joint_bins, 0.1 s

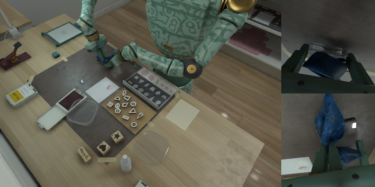R joints 25 66 -33 119 105 -88 -27, 383 -280 42, 1 37 -93, -100 0 -1, 5. L joints 54 -5 -82 83 65 -56 5, 361 -245 23, 0 -72 -69, 100 1 0, 75. Torso joints 271. Base. Camera 920 318 753, -51 -33 -80, -56 83 2

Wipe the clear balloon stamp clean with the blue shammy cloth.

120 135 130 136 125 136 128 0 128 128 128 128 128 128 128 139 128 128 128 128
